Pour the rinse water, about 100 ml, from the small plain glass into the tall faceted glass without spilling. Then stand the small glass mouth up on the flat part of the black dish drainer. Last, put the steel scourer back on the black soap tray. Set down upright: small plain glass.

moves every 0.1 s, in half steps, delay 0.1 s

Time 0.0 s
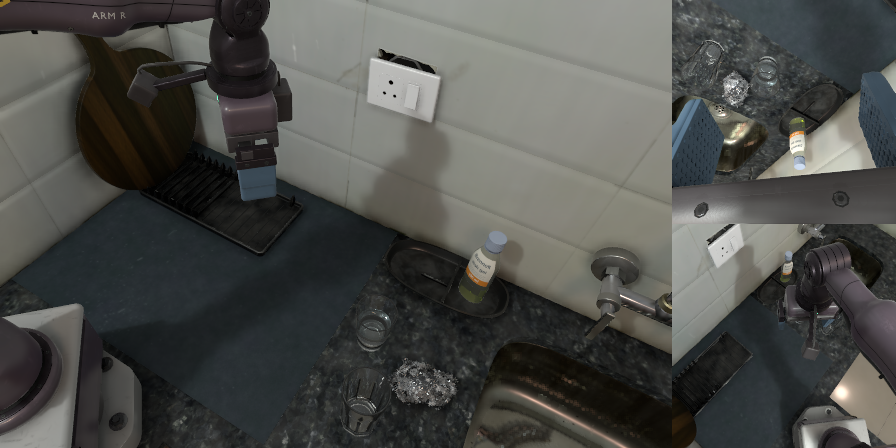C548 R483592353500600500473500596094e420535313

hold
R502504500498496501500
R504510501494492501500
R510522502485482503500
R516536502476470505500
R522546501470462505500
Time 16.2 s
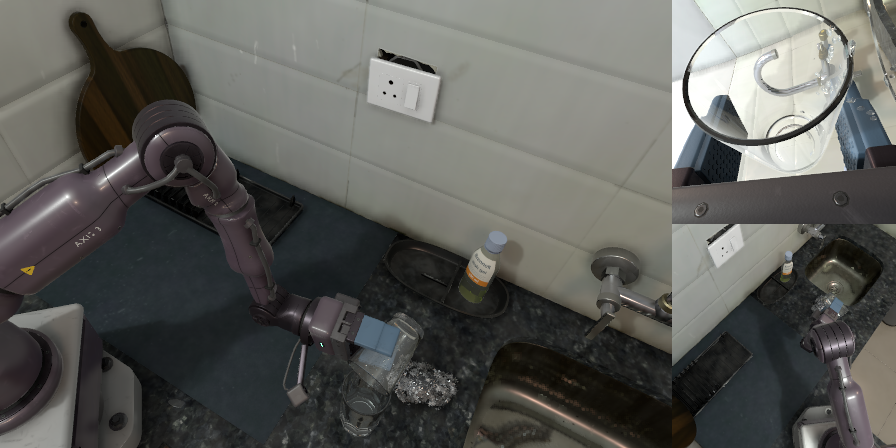C548 R532643319592493461514597517063e467574340

hold
hold
hold
hold
hold
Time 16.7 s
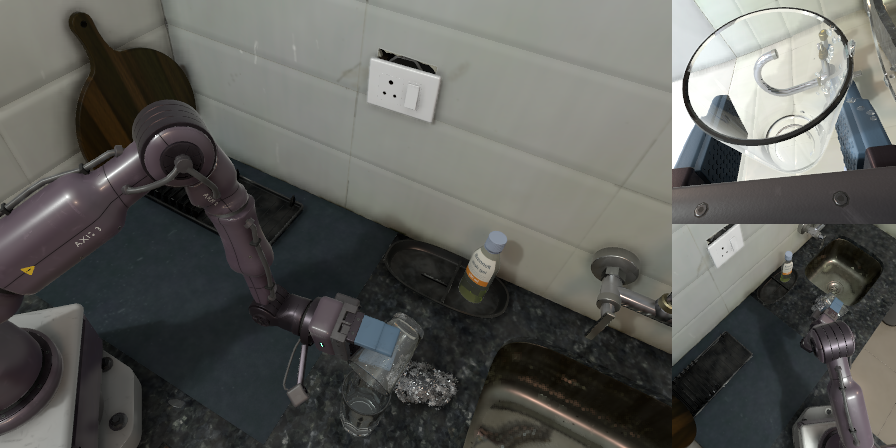C548 R532643319592493461514597517063e467574340

hold
R503484505
R504468515495500503500
R495454536485500513500
R482448555472498522500
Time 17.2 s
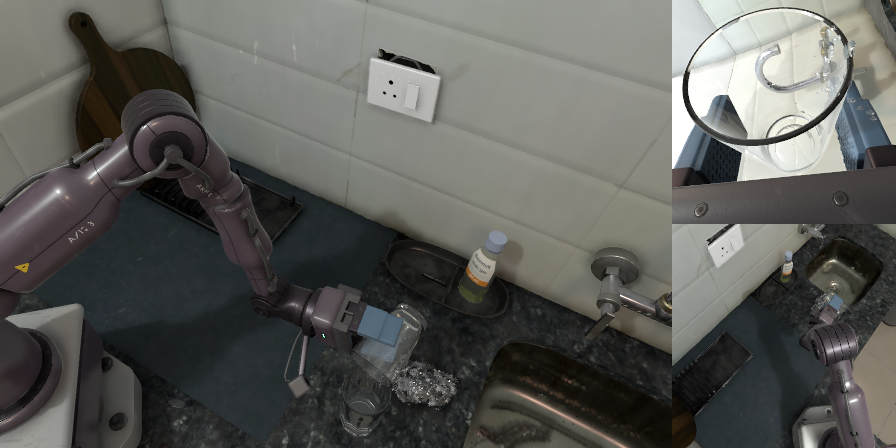C548 R532639322592494461512598514063e465571340

R468458573464490528500
R458474580459482531500
R454488581458476529500
R453498577459470525500
R453504575459466523500
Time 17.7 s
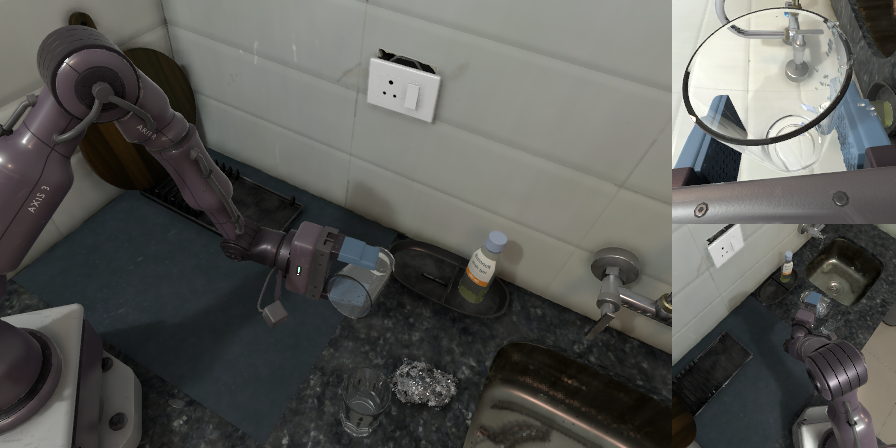C548 R522631342597508475487597478063e451558343

R453508573458464519500
R452510573457462516500
R452512571457462514500
R452514571456462510500
R452518571455464506500
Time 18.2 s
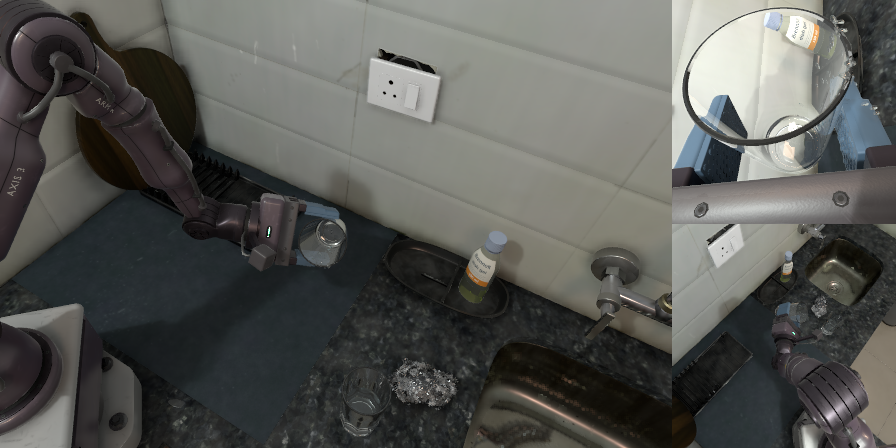C548 R508633362598520504487576437063e441553345

R452518571456464504500
R452518571456462502500
R452520571455462497500
R452522569454464493500
R452524569455464489500
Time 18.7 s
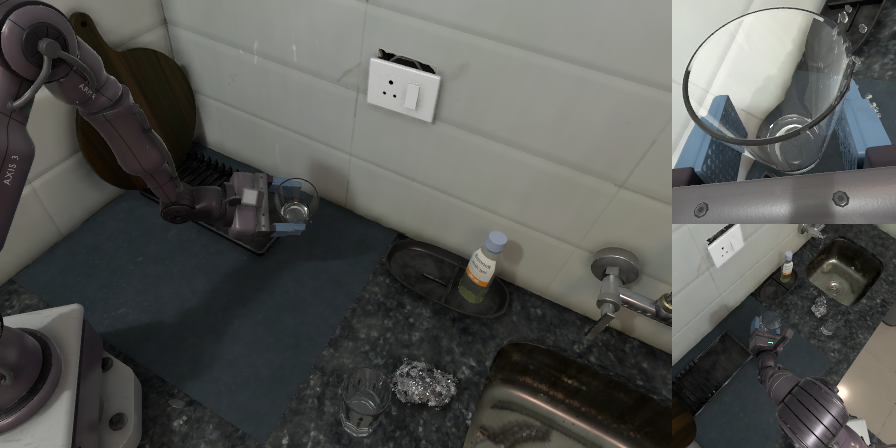C548 R495639382592528528514542410063e435554350

R454526569458464488500
R452532573458464486500e489524530
R449538576461468484500e503532530
R445550581476476488500e507548539
R445564583491484496500e511564548
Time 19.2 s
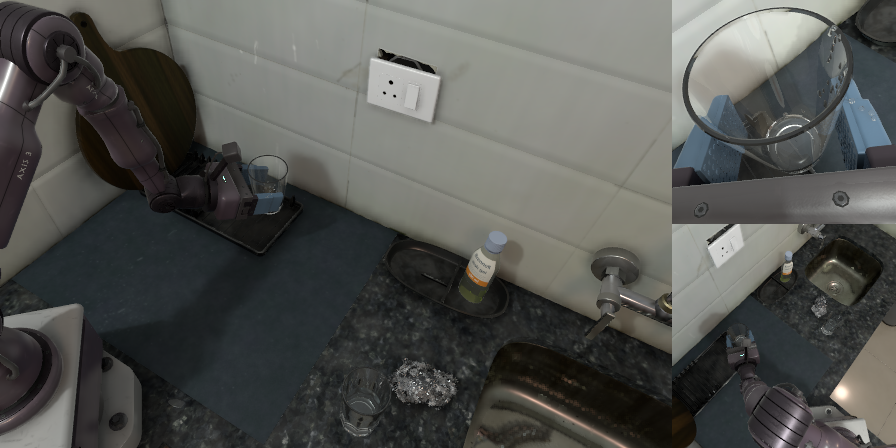C548 R483647400585531543544505410063e431560359

R452574571498490500500e513574546
R465576551e508576543
R478570530
R488558516
R496540507
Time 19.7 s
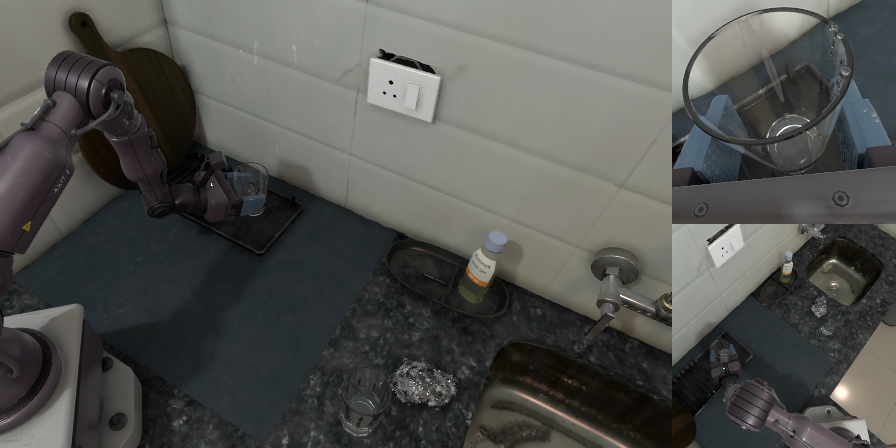C548 R471668417582531549551500414063e433579371

R500524502e513524505
R500512500
hold
hold
hold
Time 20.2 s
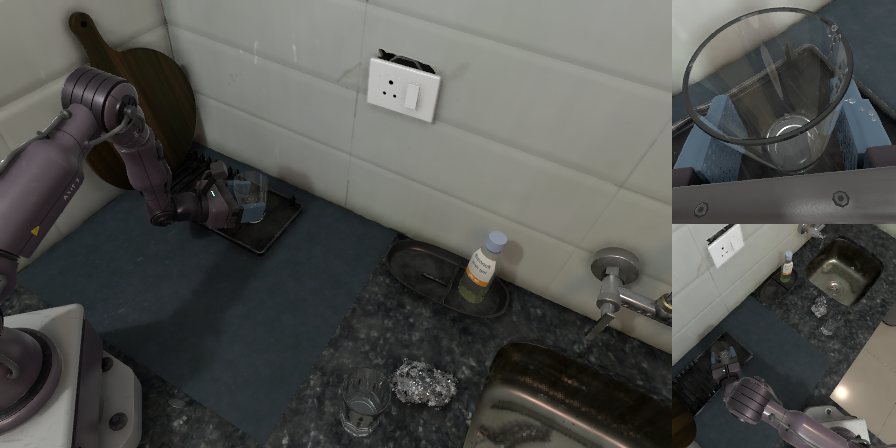C548 R471673418582531549551500414063e434585373

hold
hold
hold
hold
hold
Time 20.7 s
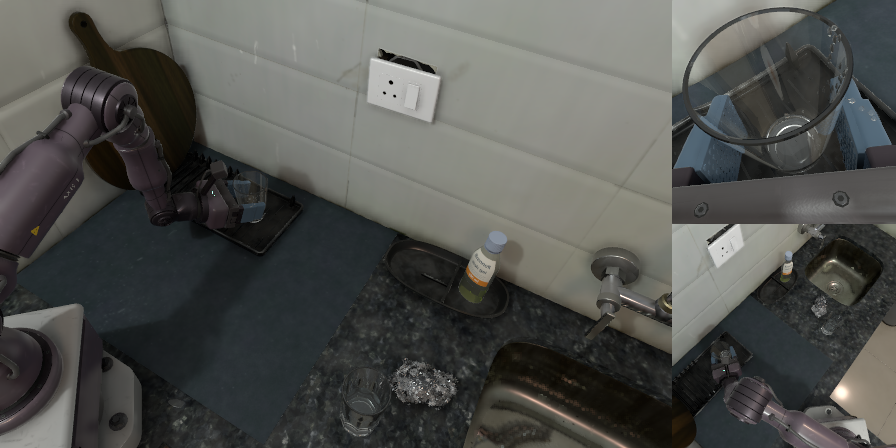C548 R471673418582531549551500414063e434585373

hold
hold
hold
hold
hold
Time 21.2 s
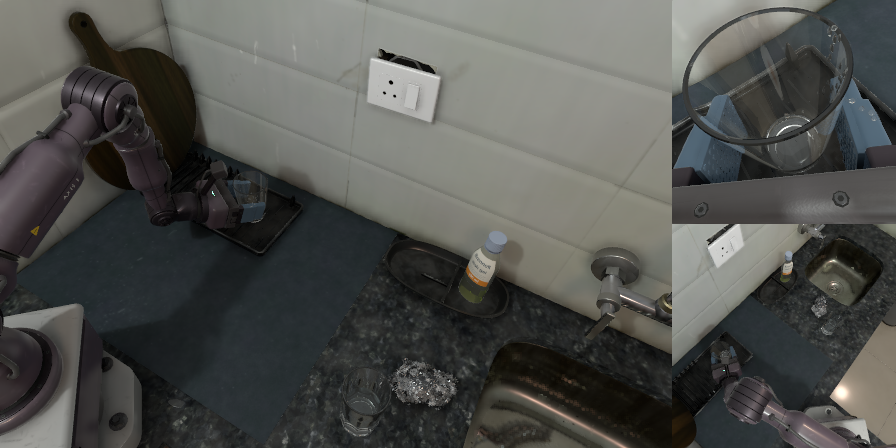C548 R471672418582531549551500414063e434585373

hold
hold
hold
hold
hold
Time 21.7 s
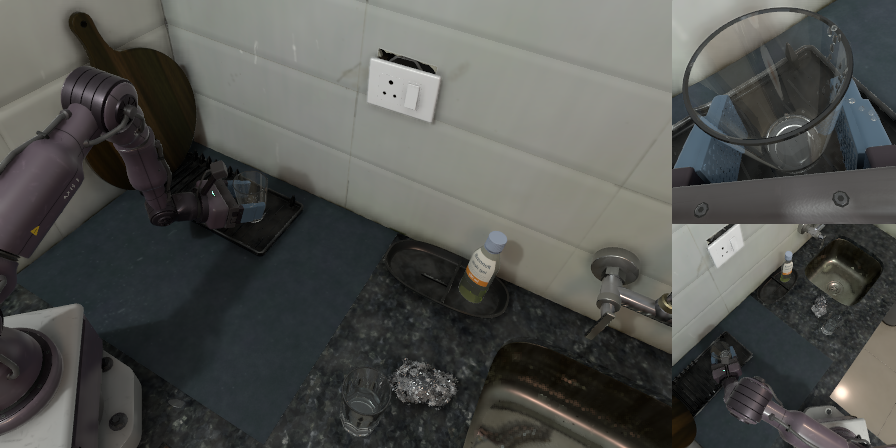C548 R471673418582531549551500414063e434585373

hold
hold
hold
hold
hold
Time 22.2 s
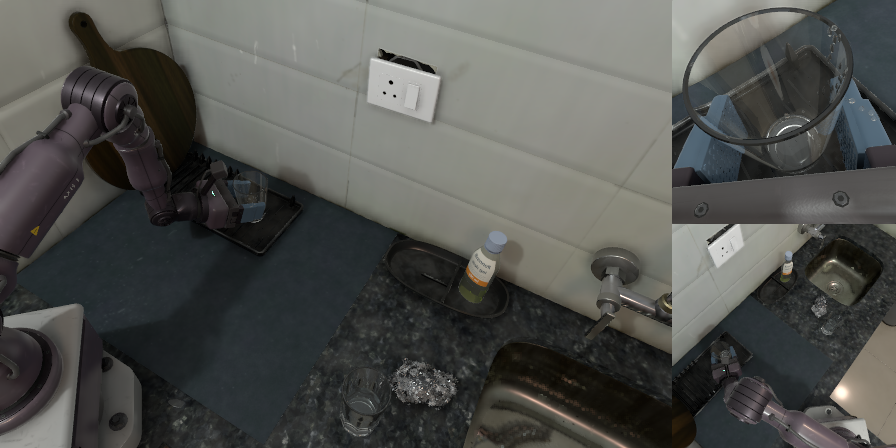C548 R471673418582531549551500414063e434585373

hold
hold
hold
hold
hold
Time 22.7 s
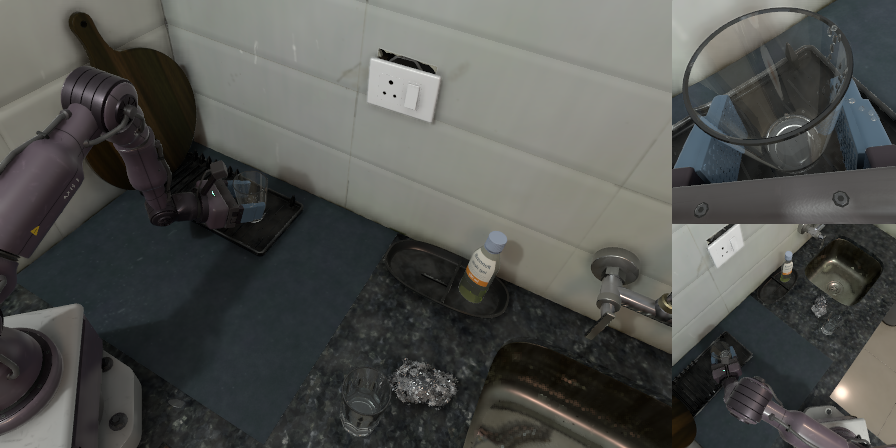C548 R471673418582531549551500414063e434585373

hold
hold
hold
hold
hold
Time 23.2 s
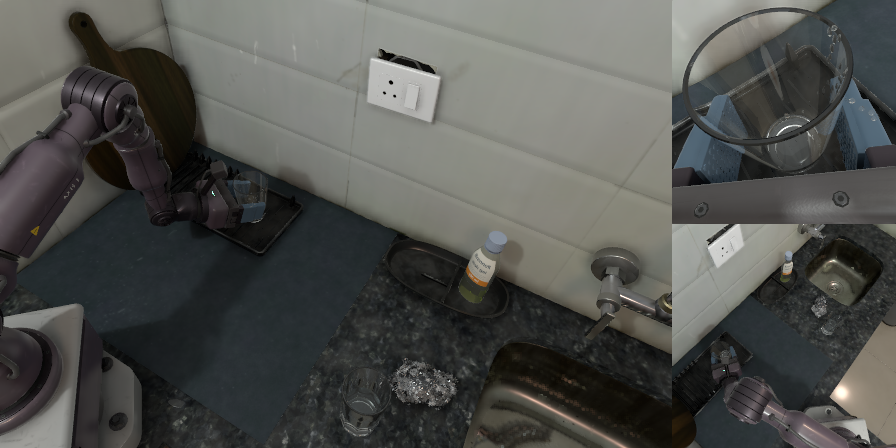C548 R471673418582531549551500414063e434585373

hold
hold
hold
hold
hold
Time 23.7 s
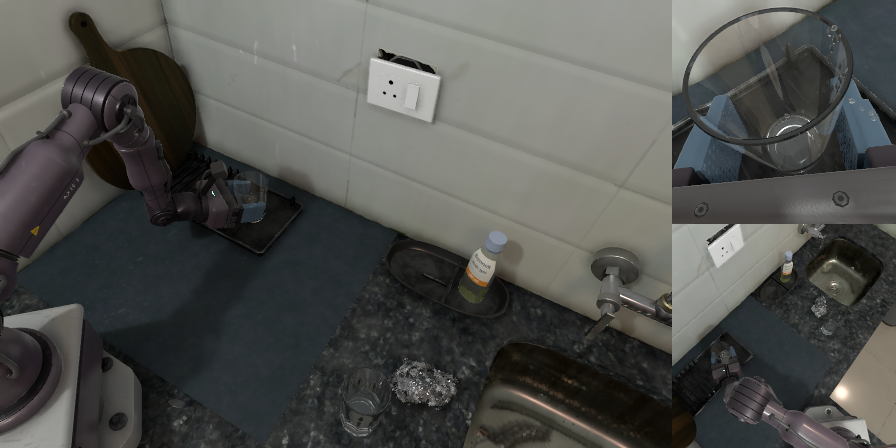C548 R471673418582531549551500414063e434585373

hold
hold
hold
hold
hold
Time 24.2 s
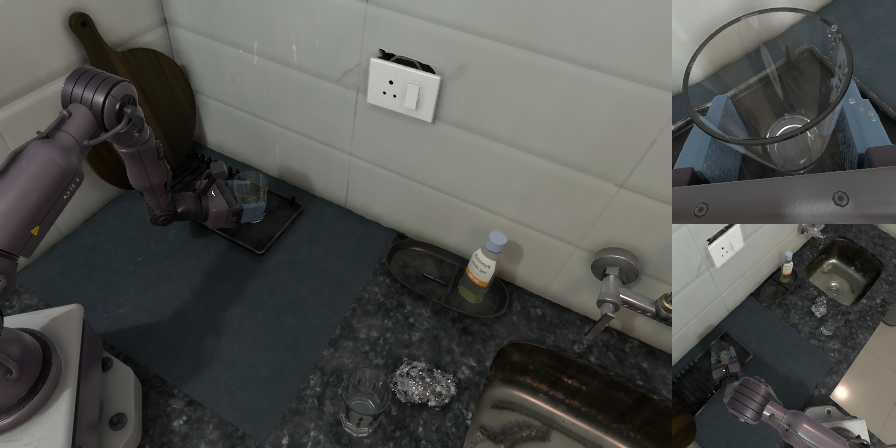C548 R471673418582531549551500414063e434585373

hold
hold
hold
hold
hold
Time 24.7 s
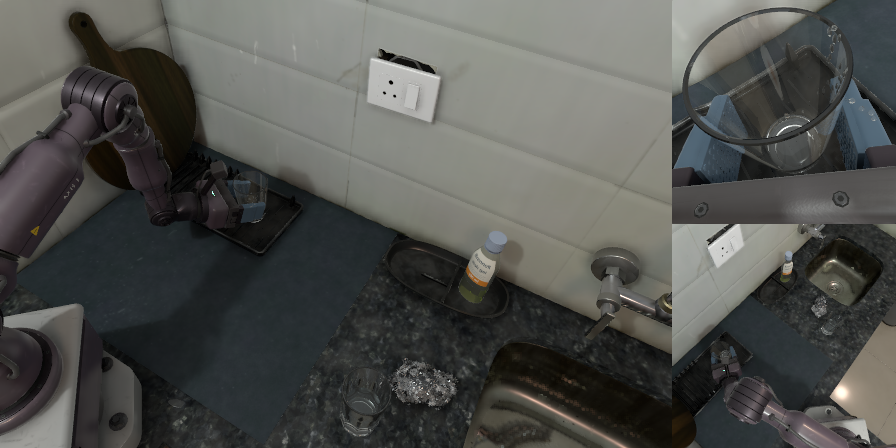C548 R471673418582531549551500414063e434585373

hold
hold
hold
hold
hold
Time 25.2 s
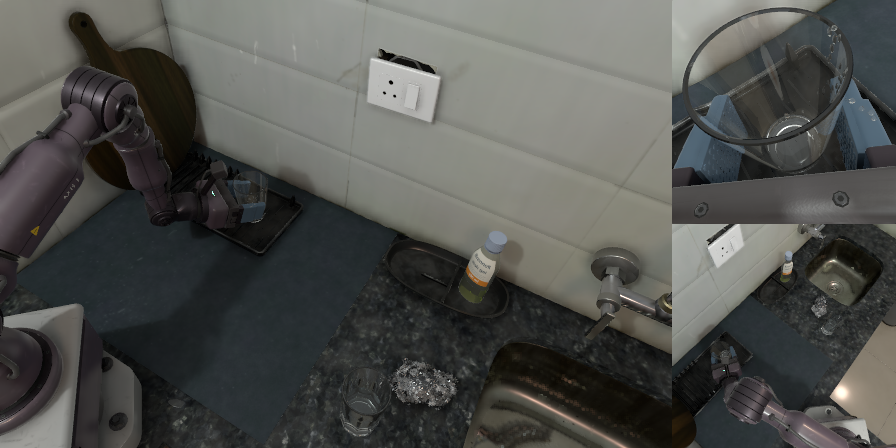C548 R471673418582531549551500414063e434585373

hold
hold
hold
hold
hold
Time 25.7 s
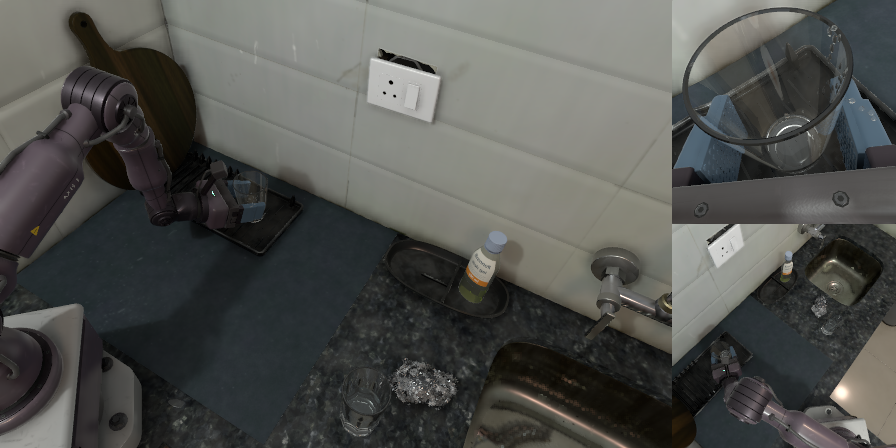C548 R471673418582531549551500414063e434585373

hold
hold
hold
hold
hold
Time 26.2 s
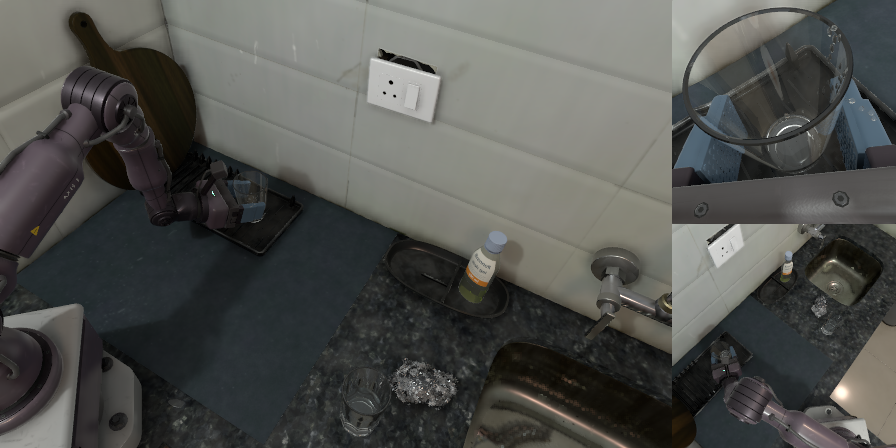C548 R471673418582531549551500414063e434585373

hold
hold
hold
hold
hold
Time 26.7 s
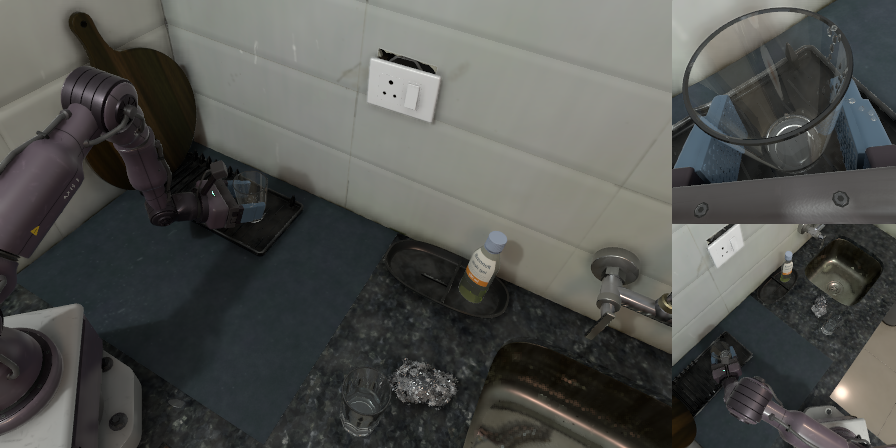C548 R471673418582531549551500414063e434585373

hold
hold
hold
hold
hold
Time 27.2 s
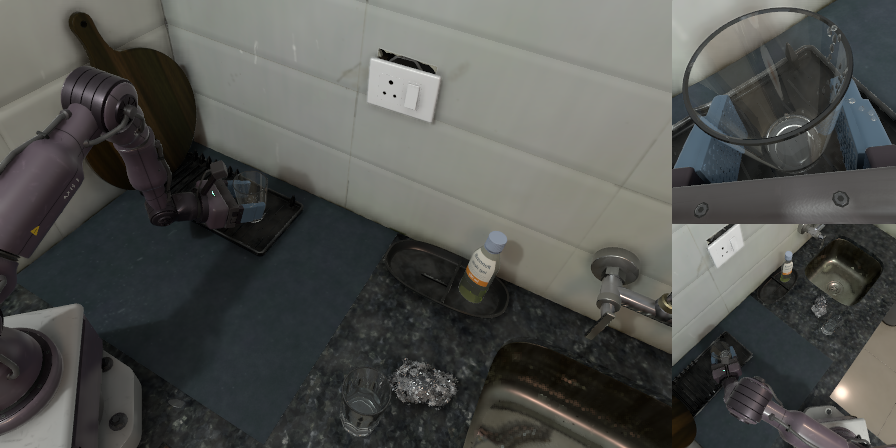C548 R471673418582531549551500414063e434585373

hold
hold
hold
hold
hold
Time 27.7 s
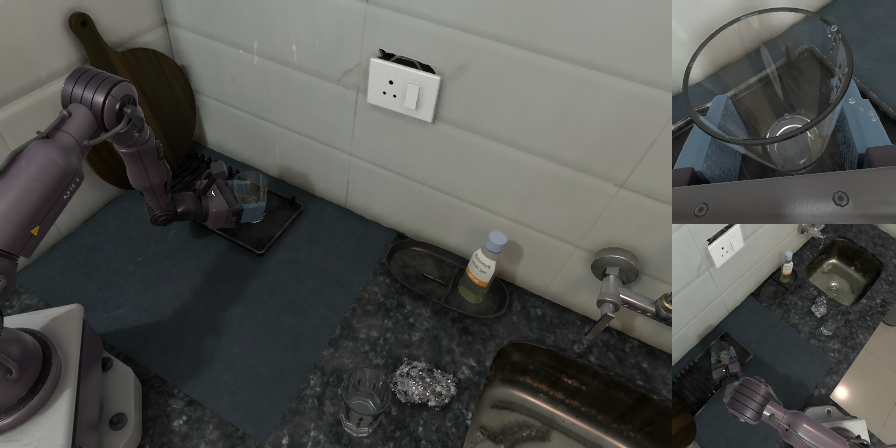C548 R471673418582531549551500414063e434585373

hold
hold
R500502500
R500504500
R500504500
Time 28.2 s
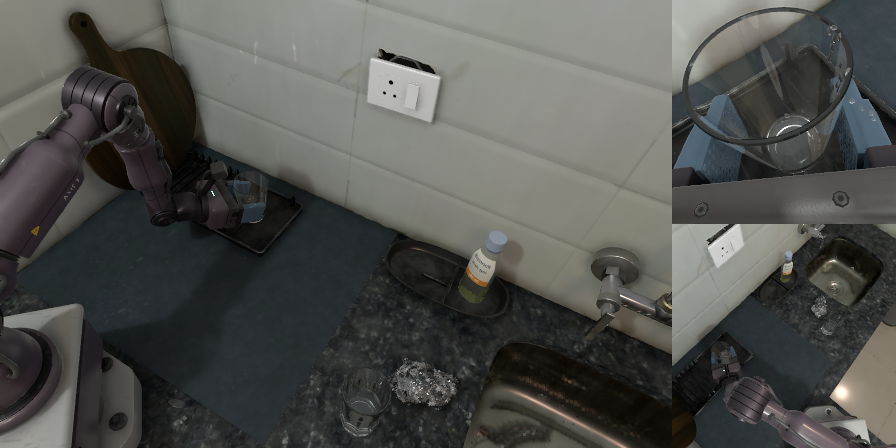C548 R471673418582531549551500414063e434586373

hold
R500502500
R500502500
hold
hold
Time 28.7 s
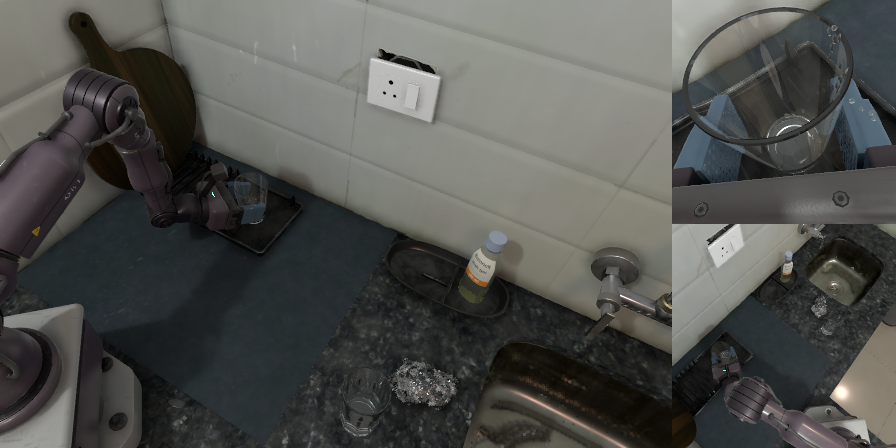C548 R471674418582531549551500414063e434586373

hold
hold
hold
R500500500
R500502500
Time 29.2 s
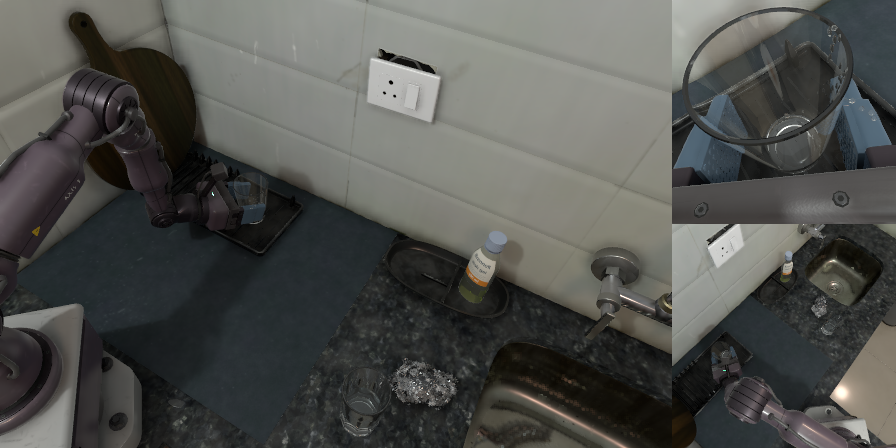C548 R471674418582531549551500414063e434586373

hold
R500502500500500500506
R500500500500500500506
R500498500500500500506
R500500500500500500506
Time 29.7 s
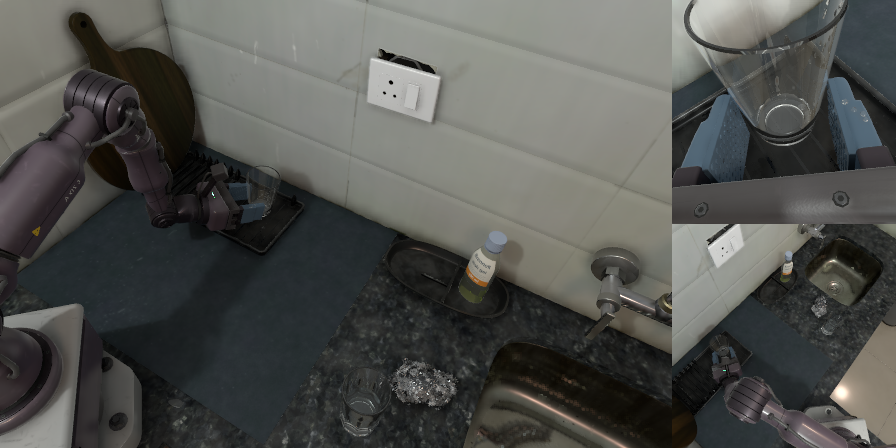C548 R471674418582531549551500414055e434587373

R500500500500500500506
hold
hold
hold
hold
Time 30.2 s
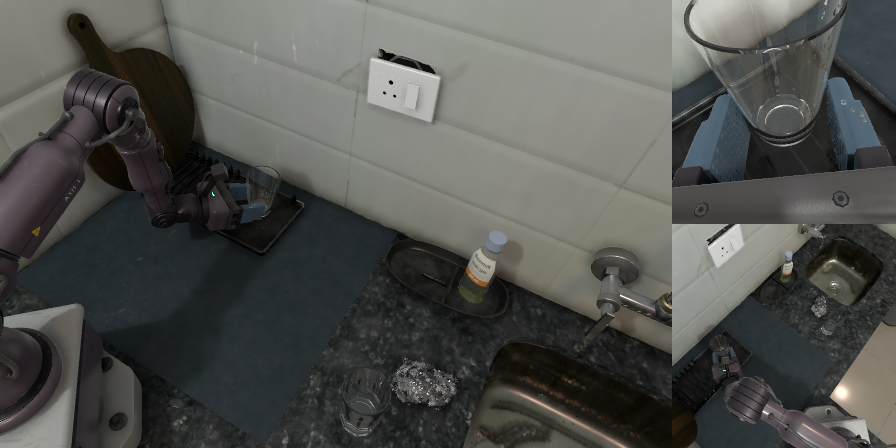C548 R471674418582531549551500414055e434586373

hold
hold
hold
hold
hold
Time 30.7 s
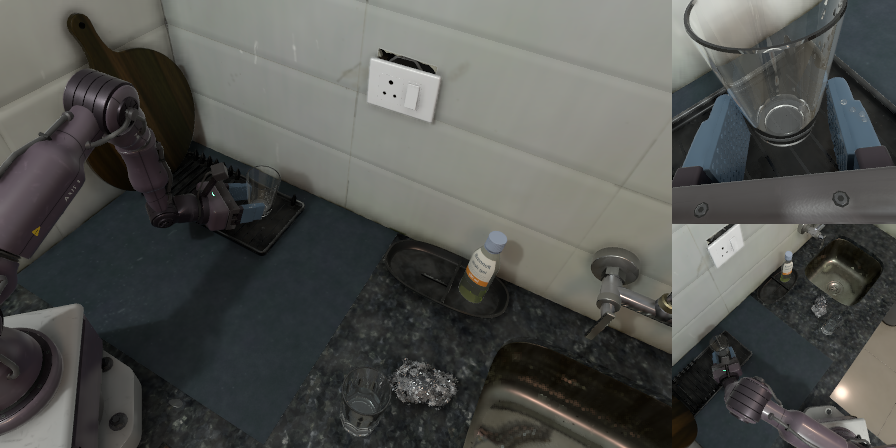C548 R471674418582531549551500414055e434586373

hold
hold
hold
hold
hold
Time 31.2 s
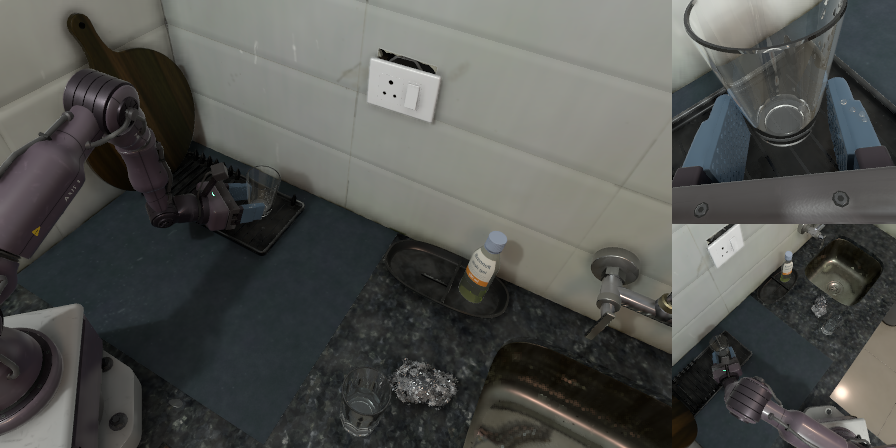C548 R471674418582531549551500414055e434586373

hold
hold
hold
hold
hold
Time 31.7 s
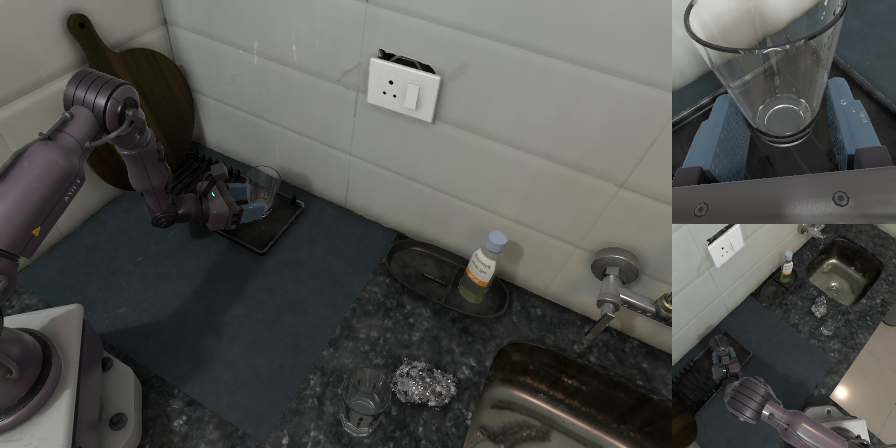C548 R471674418582531549551500414055e434586373

hold
hold
hold
hold
hold
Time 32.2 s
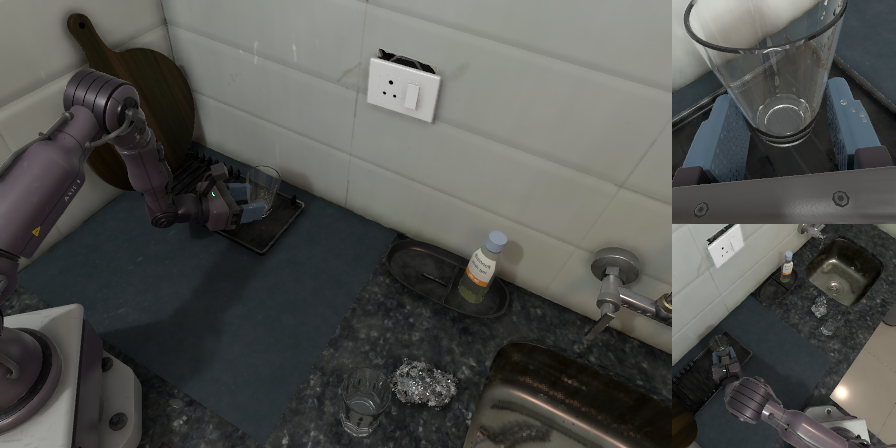C548 R471674418582531549551500414055e434586373

hold
hold
hold
hold
hold
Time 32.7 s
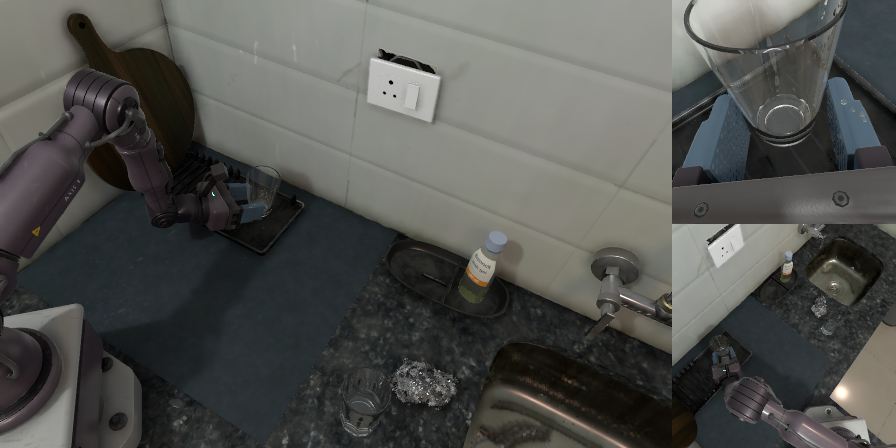C548 R471674418582531549551500414055e434586373

hold
hold
hold
hold
hold
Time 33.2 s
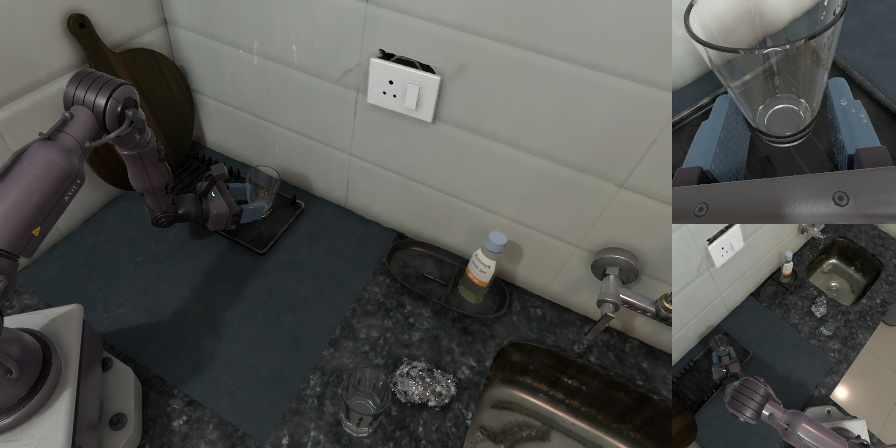C548 R471674418582531549551500414055e434586373

hold
hold
hold
hold
hold
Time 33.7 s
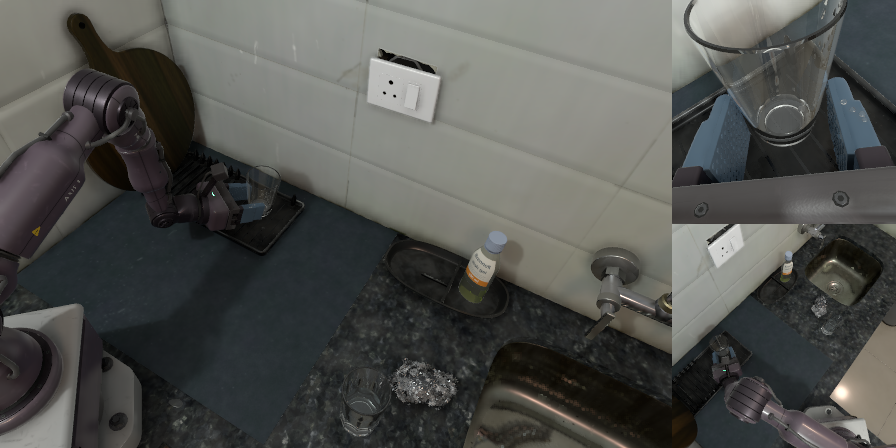C548 R471674418582531549551500414055e434586373

hold
hold
hold
hold
hold
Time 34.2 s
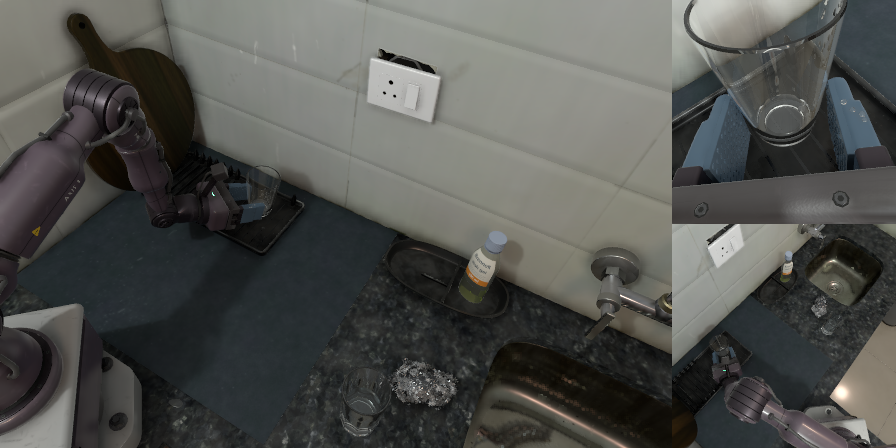C548 R471674418582531549551500414055e434586373

hold
hold
hold
hold
hold
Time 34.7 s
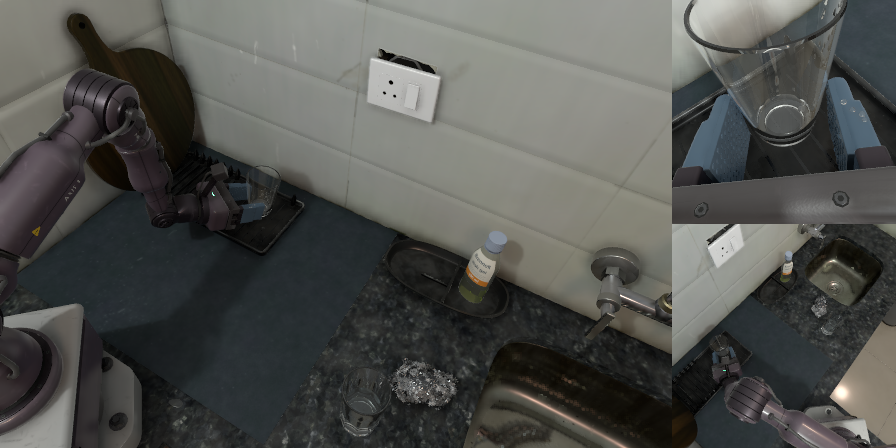C548 R471674418582531549551500414055e434586373

hold
hold
hold
hold
hold
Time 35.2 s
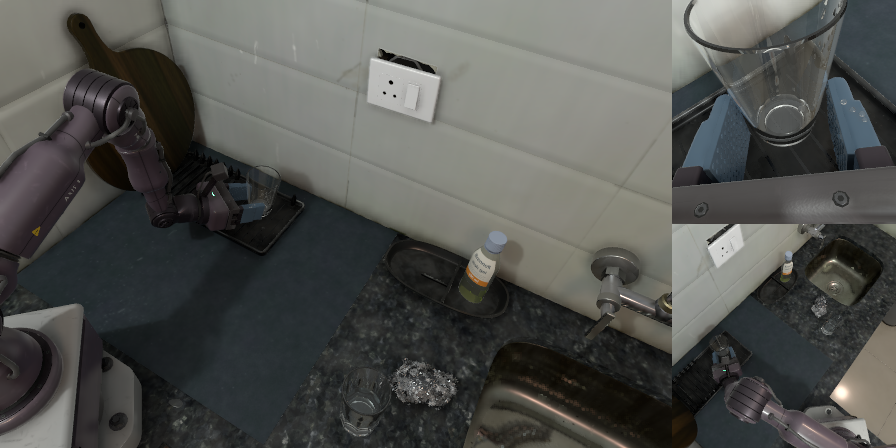C548 R471674418582531549551500414055e434586373

hold
hold
hold
hold
hold
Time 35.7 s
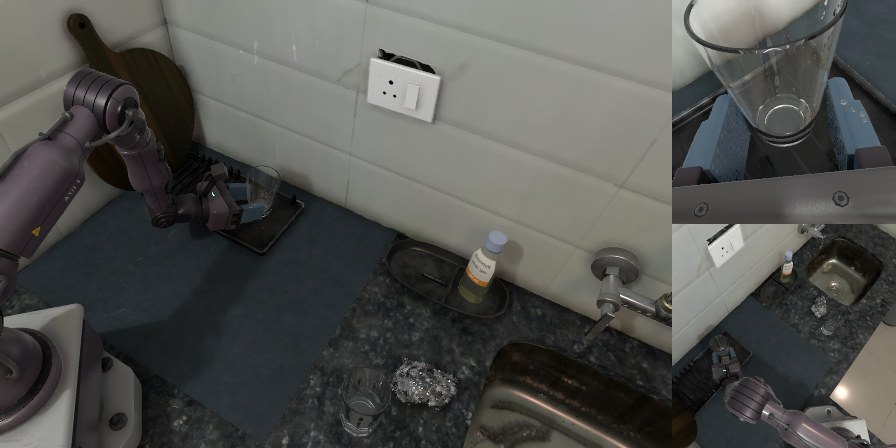C548 R471674418582531549551500414055e434586373

hold
hold
hold
hold
hold
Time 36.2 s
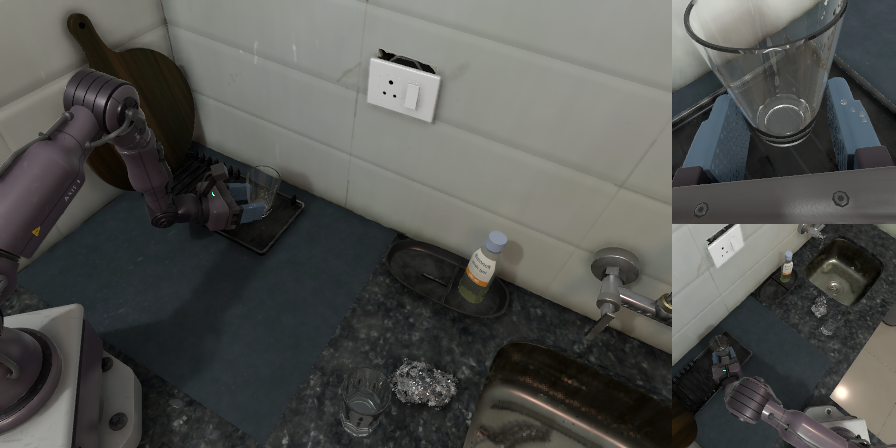C548 R471674418582531549551500414055e434586373

hold
hold
hold
hold
hold
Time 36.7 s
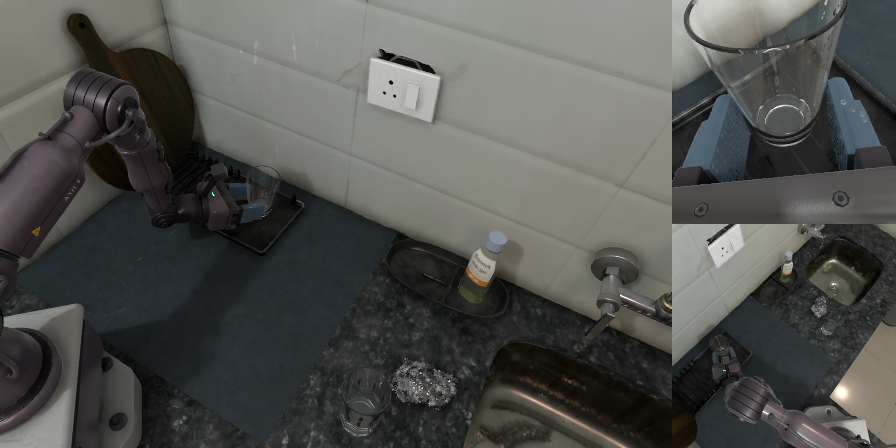C548 R471674418582531549551500414055e434586373

hold
hold
hold
hold
hold
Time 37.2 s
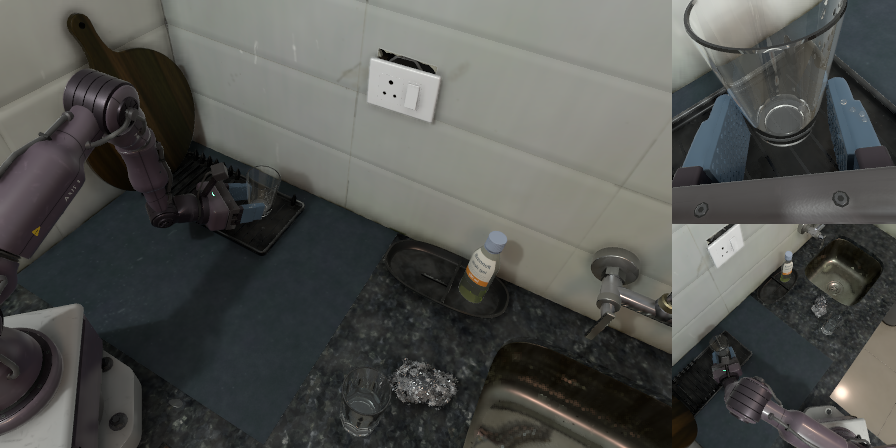C548 R471674418582531549551500414055e434586373

hold
hold
hold
hold
hold
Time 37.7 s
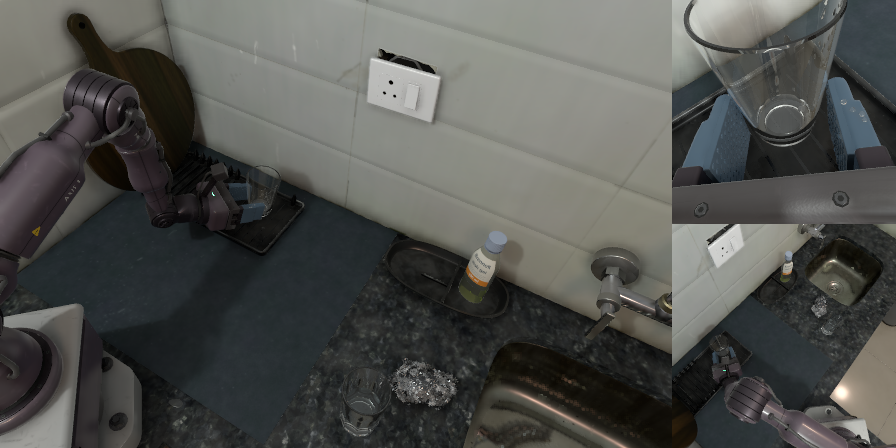C548 R471674418582531549551500414055e434586373

hold
hold
hold
hold
hold
